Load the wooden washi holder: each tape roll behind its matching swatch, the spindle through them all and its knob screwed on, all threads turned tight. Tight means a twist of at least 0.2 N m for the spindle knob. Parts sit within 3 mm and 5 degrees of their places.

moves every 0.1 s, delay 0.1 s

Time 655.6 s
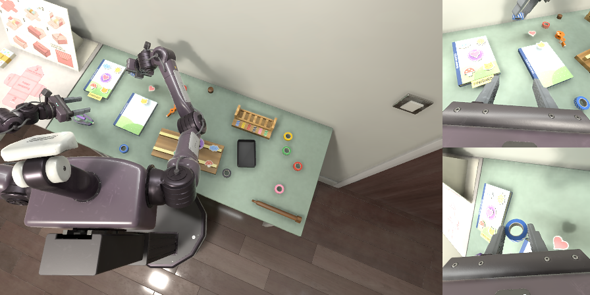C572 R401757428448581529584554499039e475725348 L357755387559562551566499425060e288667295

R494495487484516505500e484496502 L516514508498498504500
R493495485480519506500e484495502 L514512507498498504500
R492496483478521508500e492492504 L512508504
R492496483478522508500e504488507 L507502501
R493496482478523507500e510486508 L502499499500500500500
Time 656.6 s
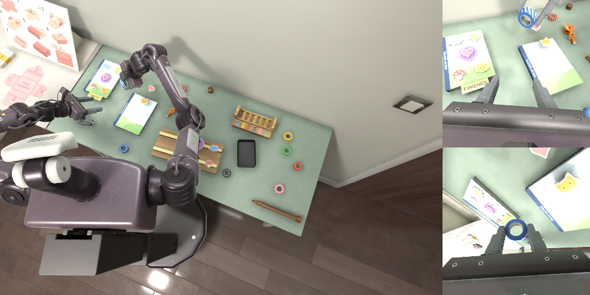C572 R392755411440580507530531410039e475721350 L363761391555567550568500426060e289670305

R493503484480521507500e511502498
R494503485482519506500e510503498
R496503488485515505500e509502498
R497503491489510504500e507500499
R498502495494506503500e504499500
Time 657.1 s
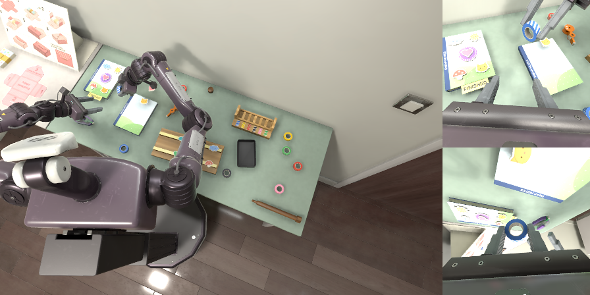C572 R388758405434575503498502400039e482722349 L363761391555567550568500426060e289670305

hold
hold
R502500498500500500500
hold
R501499499 L501498498
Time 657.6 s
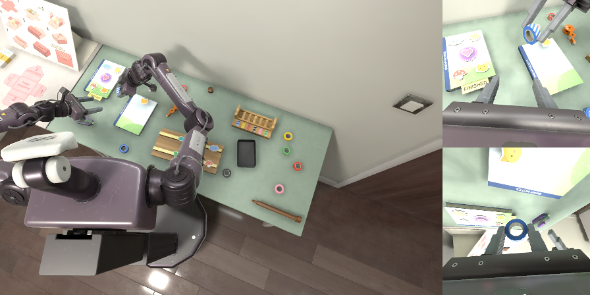C572 R388758404433574503496500400039e482723349 L363761391555567550568500426060e289670305

L501497497
hold
hold
hold
B499497499
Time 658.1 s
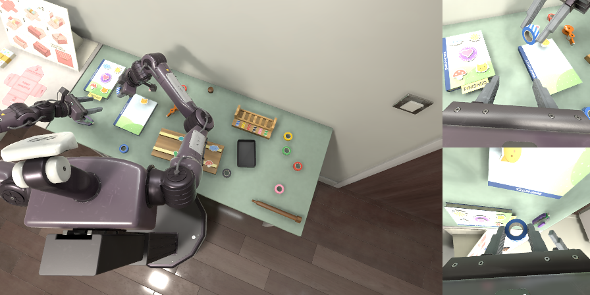C572 R388758404433574503496500400039e482723349 L363761390555567551568500427060e289670304

B498490495
B495480490
B493470485
B490461480
B488453476
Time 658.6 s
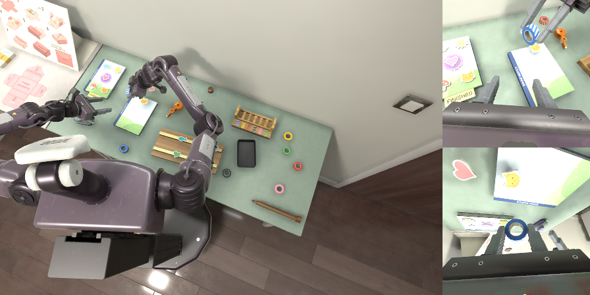C572 R407758402433574506491500400039e499723342 L381761389557567548564500424060e303670307

B486447473
B485442471
B484439469
B483436468
B483435467
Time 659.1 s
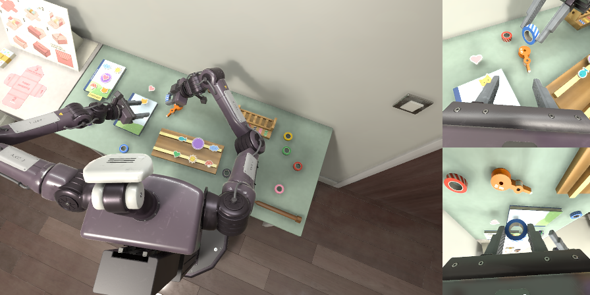C572 R454758393434574513480500402039e539723323 L428761383562567541555500417060e341670309

B483436467
B484439468
B485443471
B487448474
B488454477
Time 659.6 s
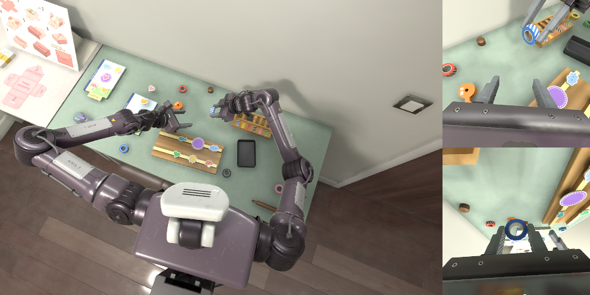C572 R501758377436574521469500405039e577723298 L474761371566567534545500411060e379670308

B490463481
B493471485
B496480490
B498490495
hold
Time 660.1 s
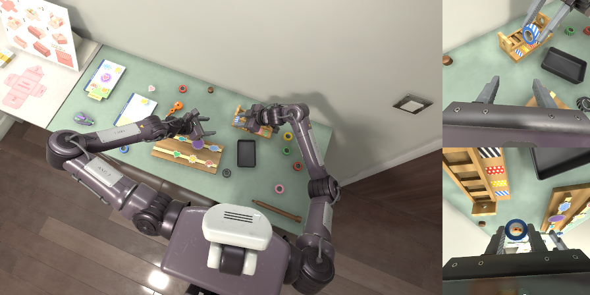C572 R522758369437574524464500407039e592723286 L494761364568567530541500409060e395670306

hold
hold
hold
hold
hold
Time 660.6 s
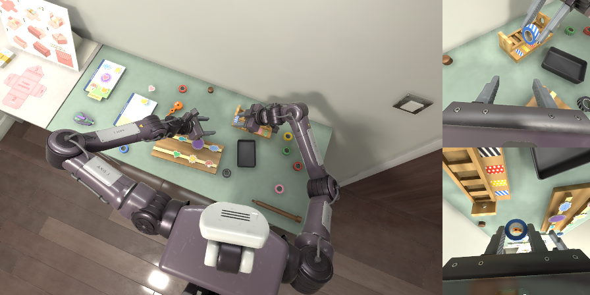C572 R521758369437574524464500407039e592723287 L493761364568567530541500409060e395670306

hold
hold
R501499500
R504497508e499488507
R508497518e497478513
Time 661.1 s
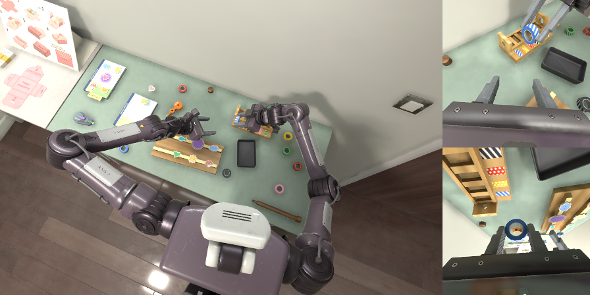C572 R521758371437574524464500407039e592721288 L493761364568567530541500409060e395670306

R512503529
R514511535
R511519528e477476518
R507525516e480485512
R505526506
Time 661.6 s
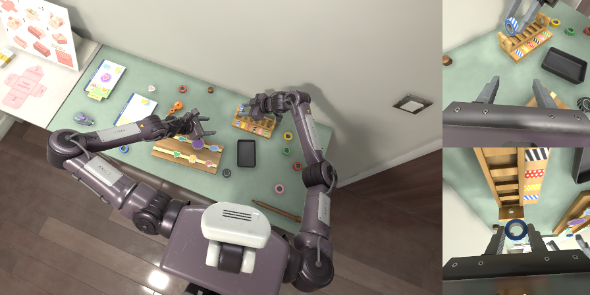C572 R527766386437574524465500406039e583709296 L493761364568567530541500409060e395670306

R502523500
R501514497
hold
hold
hold
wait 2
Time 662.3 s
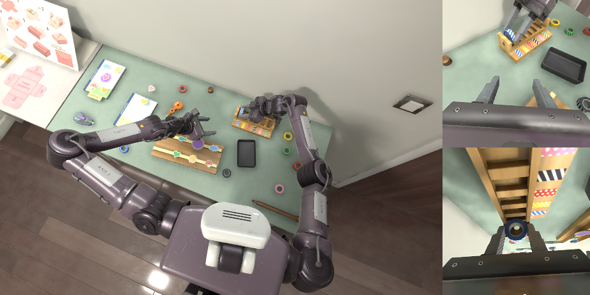C572 R527772387437574524464500407039e581710297 L493761364568567530541500409060e395670306

R500498496
hold
hold
hold
R500500498
R500502498
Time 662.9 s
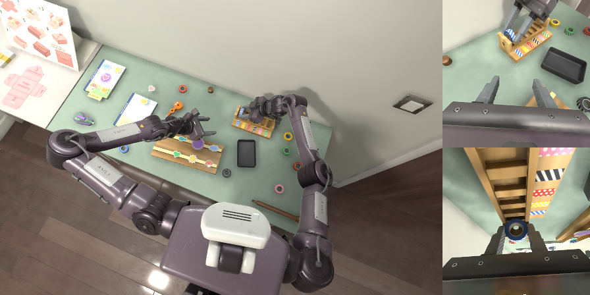C572 R527772386437574524464500407039e581711296 L493761364568567530541500409060e395670306

R500503498
R500505498
R501505497
R501504497
R501502498
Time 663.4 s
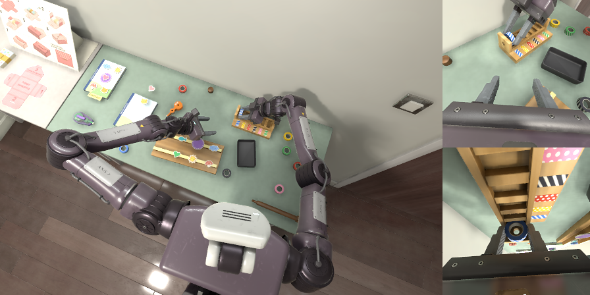C572 R527775386437574524464500407039e580711296 L493761364568567530541500409060e395670306

hold
R500499497
hold
hold
R501499497500500500513
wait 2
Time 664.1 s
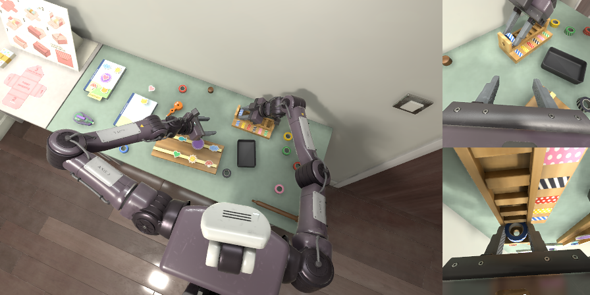C572 R527776386437574524464500407039e580711297 L493761364568567530541500409060e395670306

hold
hold
hold
hold
hold
R500490498500500501508
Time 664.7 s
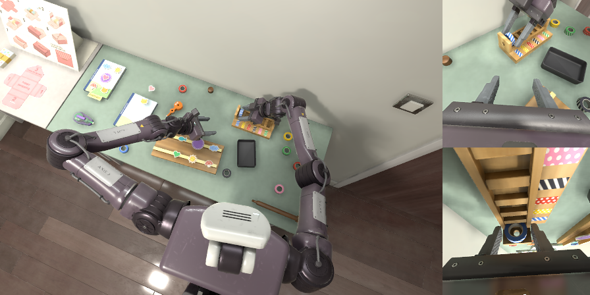C572 R527776386437574524464500407052e580711297 L493761364568567530541500409060e395670306

R500482498
R501480497
R501480496501500499500 L500497498501500499500
R504479494503499498500 L501492498503499495500
R510479490505497496500 L502486497505498490500
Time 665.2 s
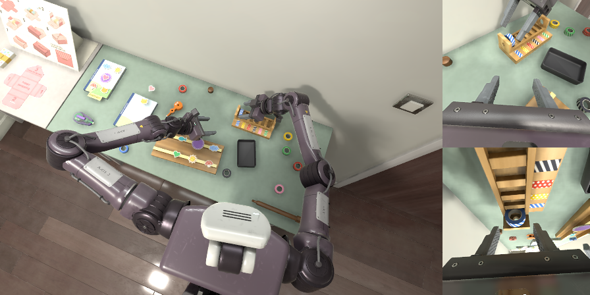C572 R528766386438574525465502406060e585710295 L493760364570564532541500409060e393672304

R520481483510494492500 L506479493508498484500e481527476
R528482478515491488500 L512476488510498480500e486526479
R530487477515491486500 L521482483507498484500e489541481
R527492479513491487500 L527491481502499489500e491563477
R525494481512491488500 L530495481500500491500e498569478
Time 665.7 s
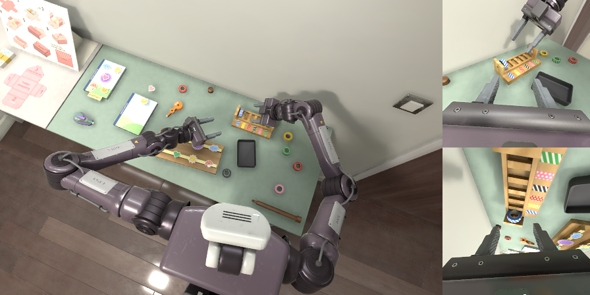C572 R542758376450579536482531407060e604713284 L502751358583538541544498410060e386693292

R529494479513490485500 L536500480498501496500
R536494473516488481500 L548507477496503501500
R541495470516487478500 L556511477495506505500
R542496470515486477500 L558513479495508508500
R541498470514486476500 L557516483495508510500
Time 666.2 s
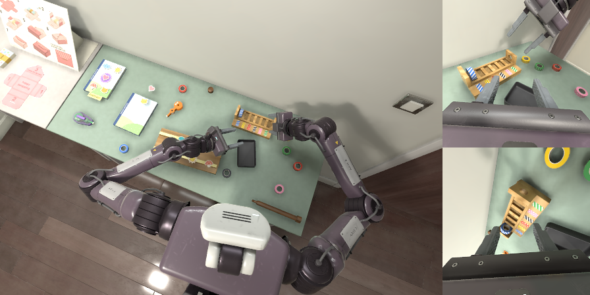C572 R561755362471582550519556419060e621711267 L528755347585543531538493408060e400729294

R541499470513486475500 L556518486497508511500
R540500470511487475500 L555519488499509511500
R540501470509487474500 L554521490499510512500
R540501470508487473500 L548521493500509511500
R540503471507487472500 L540520496501507509500
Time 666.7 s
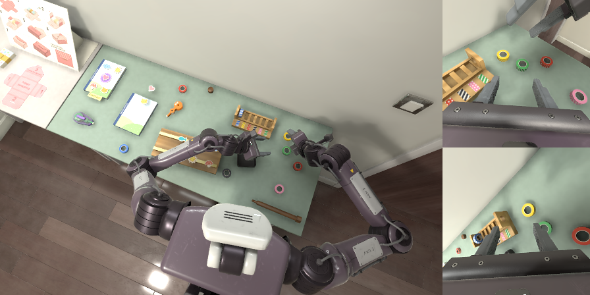C572 R584755346496578562564549441060e633705244 L558767341578561516522497403060e433742310

R540505470505488472500 L529517497501506507500
R539505470504488472500 L520512498501504505500e528502507
R535506473503489474500 L510507499501502503500
R531507477501491476500 L503502499
R524506482500494481500
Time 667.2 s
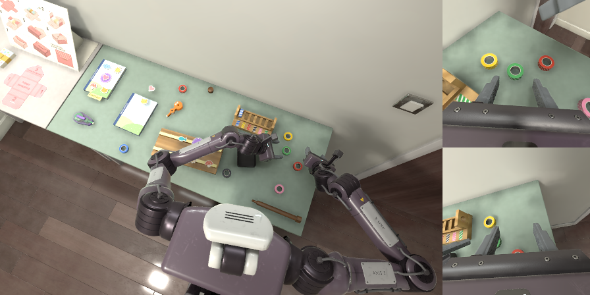C572 R605759331520570569591512461060e636697221 L569773340573567512516501401060e445743314

R517506487500496487500
R509504492500497492500
R503501497
hold
hold
